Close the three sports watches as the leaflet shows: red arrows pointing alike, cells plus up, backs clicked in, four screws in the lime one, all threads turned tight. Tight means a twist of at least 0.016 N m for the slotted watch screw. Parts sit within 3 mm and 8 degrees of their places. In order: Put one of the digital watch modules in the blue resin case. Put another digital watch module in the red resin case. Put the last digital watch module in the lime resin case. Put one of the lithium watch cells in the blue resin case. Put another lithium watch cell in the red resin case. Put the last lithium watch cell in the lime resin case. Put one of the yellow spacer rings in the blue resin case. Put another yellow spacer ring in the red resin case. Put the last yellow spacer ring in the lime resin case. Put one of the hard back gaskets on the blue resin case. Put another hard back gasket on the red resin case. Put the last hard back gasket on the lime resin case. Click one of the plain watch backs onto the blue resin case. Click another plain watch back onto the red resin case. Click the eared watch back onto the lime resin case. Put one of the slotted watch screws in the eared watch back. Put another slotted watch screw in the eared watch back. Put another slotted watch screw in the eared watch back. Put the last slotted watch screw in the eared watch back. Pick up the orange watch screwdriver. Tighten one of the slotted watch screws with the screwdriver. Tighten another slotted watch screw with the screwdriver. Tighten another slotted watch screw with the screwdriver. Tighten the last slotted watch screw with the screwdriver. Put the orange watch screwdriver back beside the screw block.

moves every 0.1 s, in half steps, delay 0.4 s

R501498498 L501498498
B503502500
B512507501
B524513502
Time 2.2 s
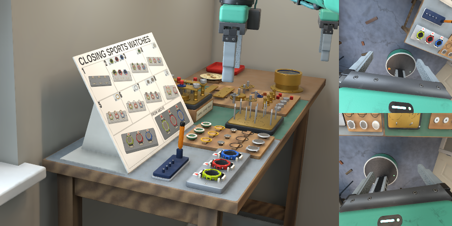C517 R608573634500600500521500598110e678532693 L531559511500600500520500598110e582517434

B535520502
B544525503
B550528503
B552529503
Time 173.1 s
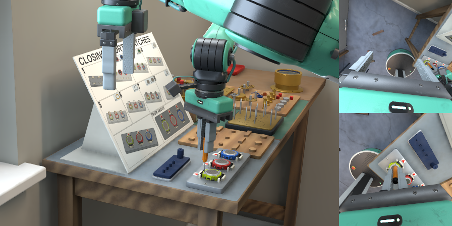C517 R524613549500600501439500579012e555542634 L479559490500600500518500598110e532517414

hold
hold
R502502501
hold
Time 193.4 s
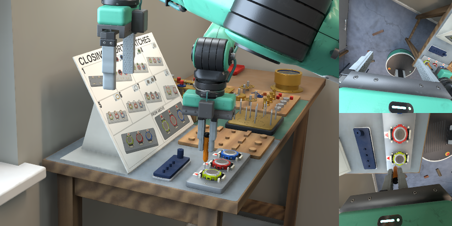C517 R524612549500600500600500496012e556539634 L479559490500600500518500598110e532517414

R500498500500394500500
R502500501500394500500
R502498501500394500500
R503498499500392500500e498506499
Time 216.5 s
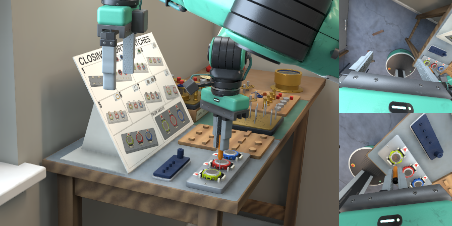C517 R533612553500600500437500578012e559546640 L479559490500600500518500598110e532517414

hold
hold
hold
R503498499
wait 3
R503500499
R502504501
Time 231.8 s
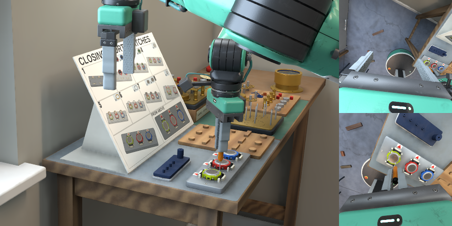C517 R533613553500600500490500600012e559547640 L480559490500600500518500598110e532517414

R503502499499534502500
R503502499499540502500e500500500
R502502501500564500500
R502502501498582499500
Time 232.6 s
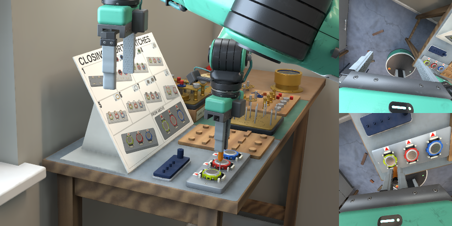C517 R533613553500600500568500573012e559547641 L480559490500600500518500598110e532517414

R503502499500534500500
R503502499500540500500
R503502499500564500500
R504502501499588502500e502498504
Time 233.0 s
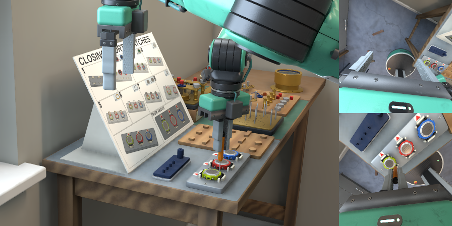C517 R533613553500600500587500550012e559547640 L480559490500600500518500598110e532517414

R504502501497600501500
R503502499498602499500
R503502499500604500500
R503502499500598500500e498498496
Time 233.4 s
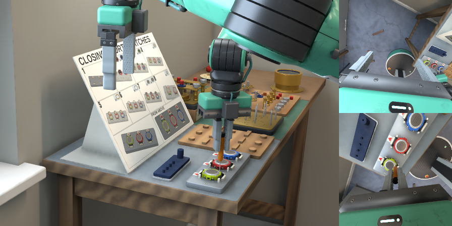C517 R533613553499600501600501504012e559546640 L479559490500600500518500598110e532517414

R503502499500566500500
R503502499500532500500
R503502499500512500500
R503502499500506500500
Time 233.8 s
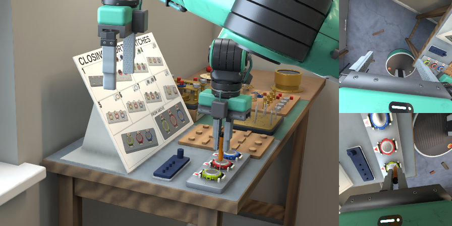C517 R533613553500600500576501435012e559546641 L480559490500600500518500598110e532517414

R503502499500504500500
R503502499498504499500
R503502499498504499500
R502502501500504500500
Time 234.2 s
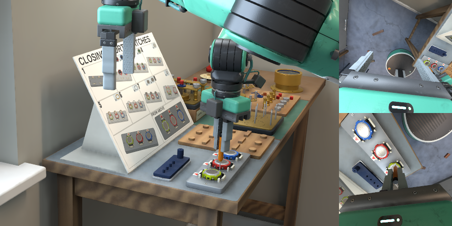C517 R533613553499600501565501424012e559546640 L480559490500600500518500598110e532517414

R503502499500508500500
R503502499500510500500
R503502499500512500500
R503502499500512500500
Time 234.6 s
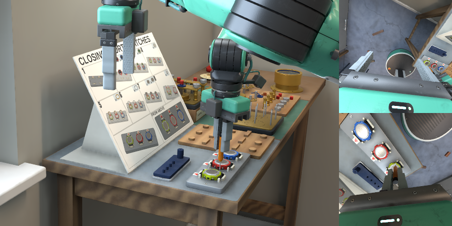C517 R533613553500600500563500423012e559546640 L480559490500600500518500598110e532517414

R502502501500508500500
R502502501500506500500
hold
R503502499500504500500
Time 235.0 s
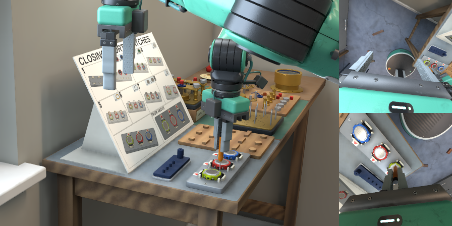C517 R533613553500600501557501418012e559546640 L480559490500600500518500598110e532517414

R503502499500506500500
R503502499500506500500
R503502502500506500500
R502498501500498500500
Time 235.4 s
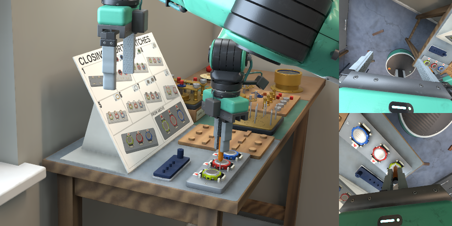C517 R533613553500600500554500416012e559546640 L480559490500600500518500598110e532517414

hold
hold
hold
hold
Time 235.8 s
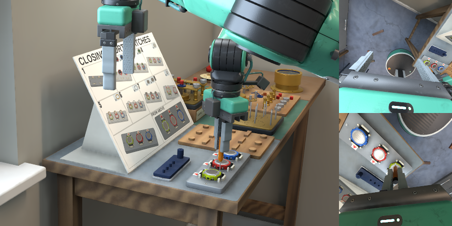C517 R533613553500600500552500415012e559546640 L479559490500600500518500598110e532517414

R502498501502492501500
R502498501502484501500
R503494499499486502500
R503490499499488502500
R499492502500456500500
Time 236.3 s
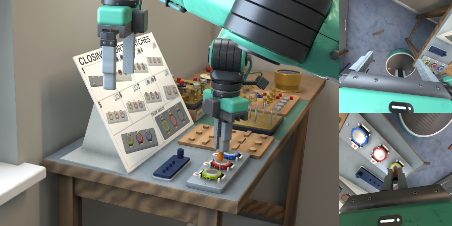C517 R533613553500600500553500416012e559546640 L479559490500600500518500598110e533517414

R495496504501416498500
R492498504500398500500
R492498504500394500500e500502500
R494498505500394500500e499498497
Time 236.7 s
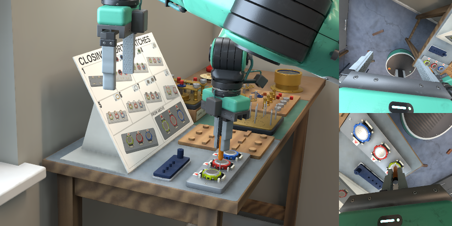C517 R533612553499600501565501424012e559546640 L479559490500600500518500598110e533517414

R495498504500394500500
R495500504500394500500
R493500503500394500500
R492498504502394501500e498500496
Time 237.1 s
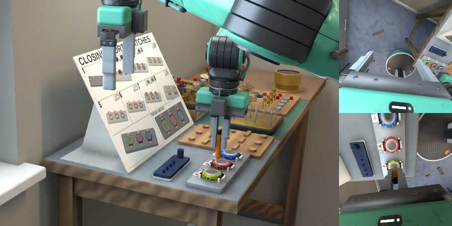C517 R531612554500600500600500499012e560546641 L479559490500600500518500598110e532517414

R492498504502394501500e498498496
R493498503500394500500e498502496
R494498501501394498500
R495498504500394500500
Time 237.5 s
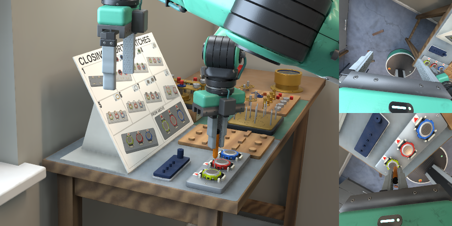C517 R529612554500600500578500563012e560547641 L479559490500600500518500598110e533517414

R495498504500394500500
R495498504502394501500
R494498501502400501500e496500495
R497498501500438500500
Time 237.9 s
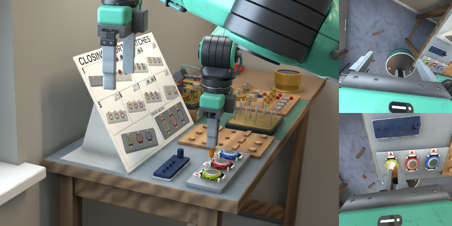C517 R527612555500600500500500600012e560547641 L479559490500600500518500598110e533517414

R500498500500478500500
hold
hold
R503504502500500500500
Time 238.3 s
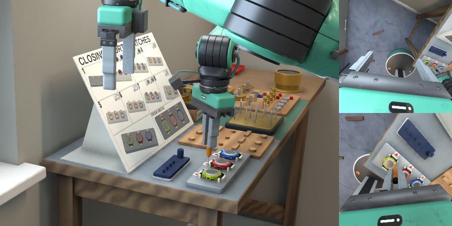C517 R526612555499600501441499581012e559548641 L479559490500600500518500598110e532517414

R506506502
R508504498
R508502496
R506502499
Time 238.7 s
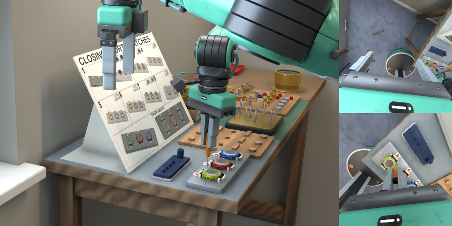C517 R526612555499600501438499578012e559548641 L479559490500600500518500598110e532517414

R501502503
hold
hold
hold
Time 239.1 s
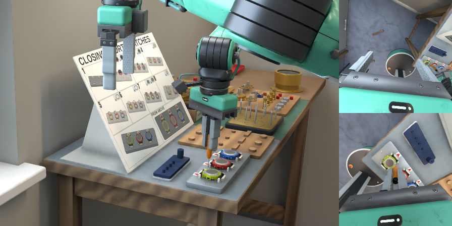C517 R527613555499600501437499578012e559548641 L480559490500600500518500598110e532517414

R502502501500544500500
R502502501500590500500
R502502501500608500500e498498496
R503502502500610500500
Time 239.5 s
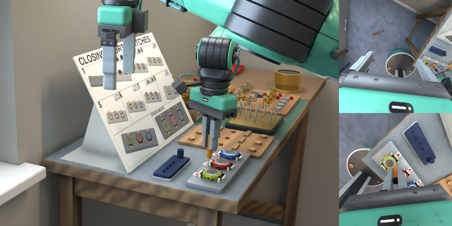C517 R527613555500600500437500578012e560549641 L480559490500600500518500598110e532517414

R503502502500610500500
R503502502500610500500
R503502502500608500500e498498496
R503502502500608500500
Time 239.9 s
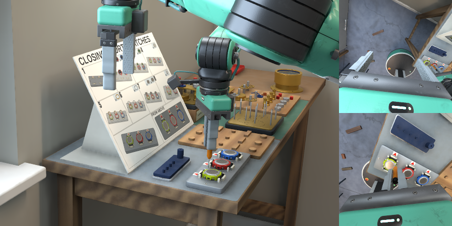C517 R527613555500600500495500600012e560548641 L480559490500600500518500598110e532517414

R503502502500610500500
R502502501500610500500
R502502501500610500500e498502499
R503502499500610500500
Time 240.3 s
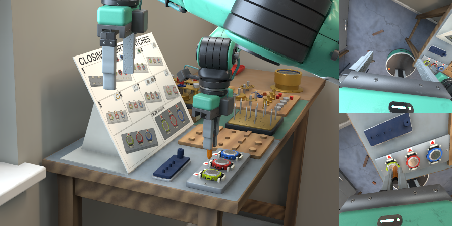C517 R527613556500600500575500566012e560548641 L480559490500600500518500598110e532517414

R503502499500610500500
R503502499500610500500e498498496
R503502499500610500500
R503502499500600500500
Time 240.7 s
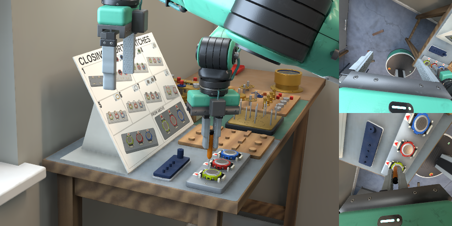C517 R527613556500600500600500500012e560548641 L479559490500600500518500598110e532517414

R503498499499558502500
R502494501500506500500
R502492501500452500500
R502494501500414500500e500498500
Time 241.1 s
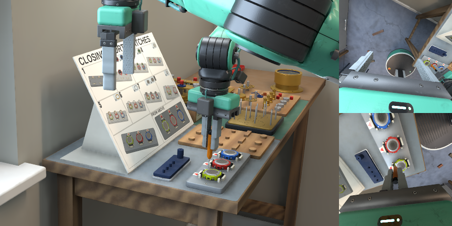C517 R527613556500600501569500428012e560547641 L480559490500600500518500598110e532517414

R502498501500398500500
R502498501500394500500
R502498501500394500500
R502498501500394500500e498500496
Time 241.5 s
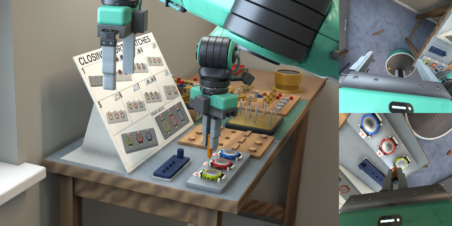C517 R527612556500600500581500442012e560547641 L479559490500600500518500598110e533517414

R500498500500394500500
R500498500500394500500
R502500501500392500500
R502500501500392500500e498500496
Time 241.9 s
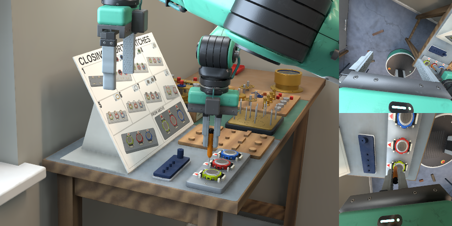C517 R527612556500600500600500507012e560548641 L479559490500600500518500598110e532517414

R501498498500394500500
R501496498500394500500
R503498499500394500500
R503500499500394500500
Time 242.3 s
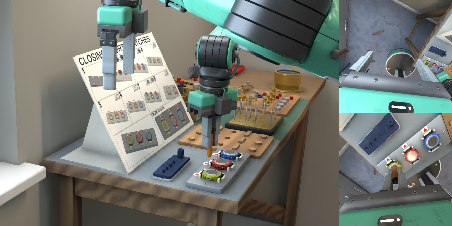C517 R527612556500600500564500577012e560548641 L479559490500600500518500598110e532517414

R503500499502392501500e498500499
R503498499502400501500
R501498498500438500500
R500498500500478500500
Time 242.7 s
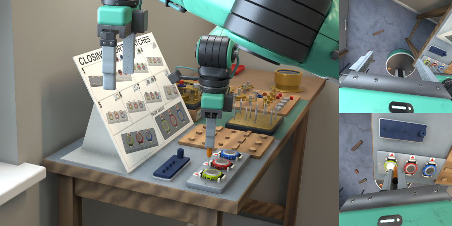C517 R527612556500600500491500600012e560549641 L479559490500600500518500598110e532517414

R502498501500496500500
hold
hold
R503502499
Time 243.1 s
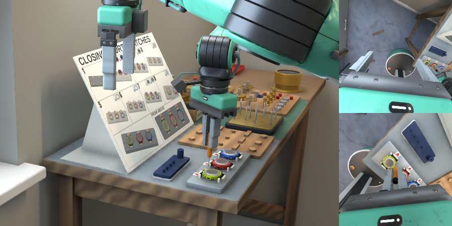C517 R527612555500600501438499578012e560549641 L480559490500600500518500598110e533517414

R503504499
R504504498
R505500496
R504502498
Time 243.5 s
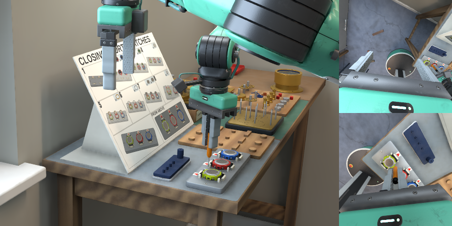C517 R527613555500600501437499578012e560549641 L479559490500600500518500598110e533517414

R502502501
hold
hold
R502502501500544500500
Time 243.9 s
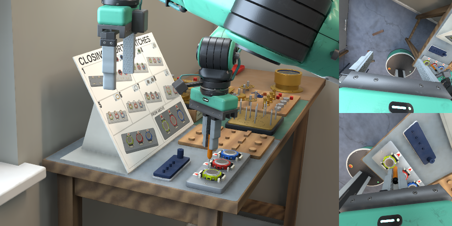C517 R527613555500600501437499578012e559549641 L479559490500600500518500598110e532517414

R502502501500590500500e501500503
R502502501500608500500
R502502501499608502500
R502502501499608502500e502502504
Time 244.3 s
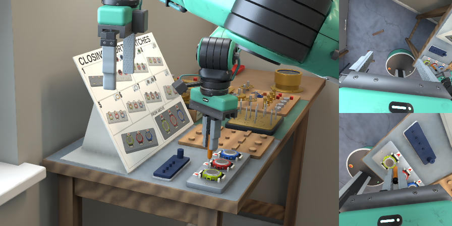C517 R527613555500600501447499585012e559549641 L480559490500600500518500598110e533517414

R502502504500610500500
R503502502500610500500
R503502502500610500500e500500500
R503502502500610500500
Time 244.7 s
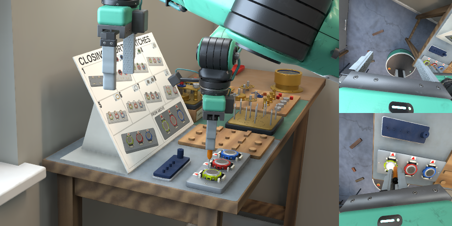C517 R527613555499600500534500594012e560549641 L480559490500600500518500598110e532517414

R503502502500610500500
R503502502500610500500
R503502502500610500500e501500503
R504502501500610500500
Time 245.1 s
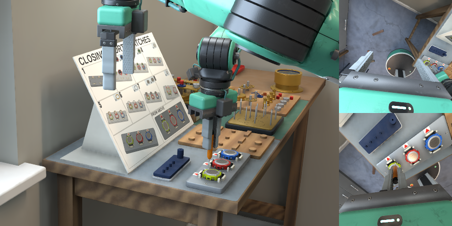C517 R527613555500600500592500540012e560548641 L480559490500600500518500598110e532517414

R504502501500610500500
R503502499498608499500e500500500
R503502499498600499500
R503498499500558500500
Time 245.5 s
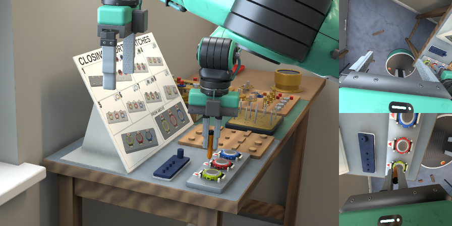C517 R527613555499600500595501470012e560548641 L479559490500600500518500598110e532517414

R503494499500506500500
R503492499500452500500
R502494501500414500500
R502498501500398500500
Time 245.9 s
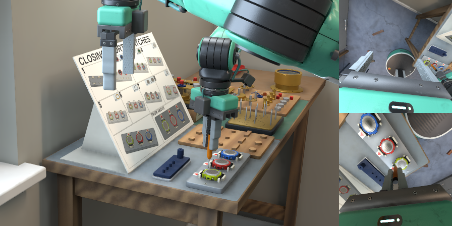C517 R527613555499600501558501418012e560548641 L479559490500600500518500598110e532517414

R501498503500394500500e500502500
R502498501500394500500
R502498501500394500500
R502500501500394500500
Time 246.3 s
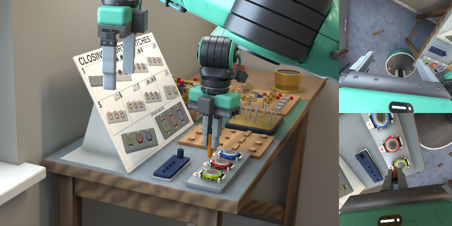C517 R527612555500600500595500468012e560548641 L480559490500600500518500598110e533517414

R500498500500394500500e498498496
R500498500502394501500
R501498498502394501500
R503498499500392500500
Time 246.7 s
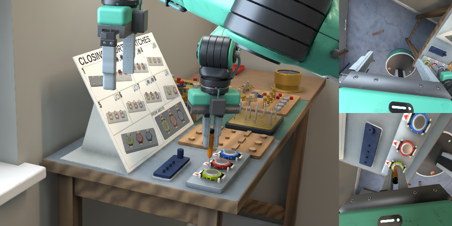C517 R527612556500600500593500536012e560549642 L479559490500600500518500598110e532517414

R502498501500392500500
R502498501500394500500e498500496
R501498498500394500500
R501498498502394501500
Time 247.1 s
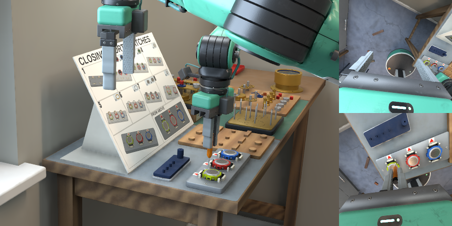C517 R527612555500600500539500592012e560549641 L479559490500600500518500598110e533517414

R503500499502400501500
R503500499500438500500
R502498501500478500500
hold
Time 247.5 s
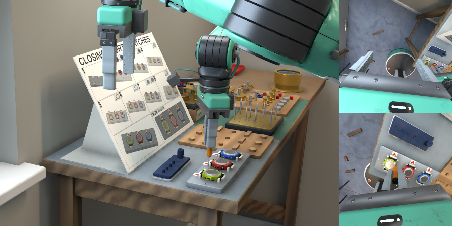C517 R527612555500600500461500592012e560549641 L479559490500600500518500598110e533517414

hold
R503502499500500500500
R503504499
R504504498
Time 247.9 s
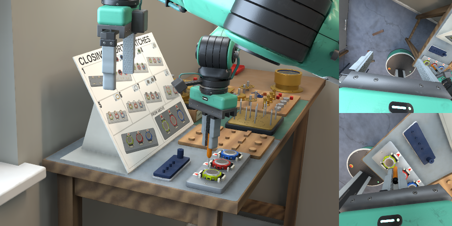C517 R527612555500600500437500578012e560550641 L479559490500600500518500598110e533517414

R505500496
R504502498
R502502501
hold
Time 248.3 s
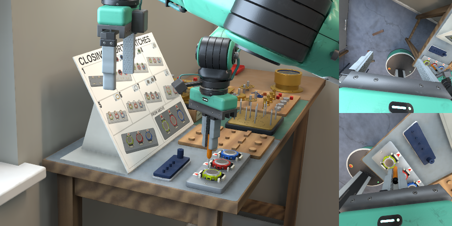C517 R527613555500600501437499578012e559550641 L479559490500600500518500598110e533517414

hold
R502502501500544500500e498496496
R502502501500590500500
R502502501500608500500
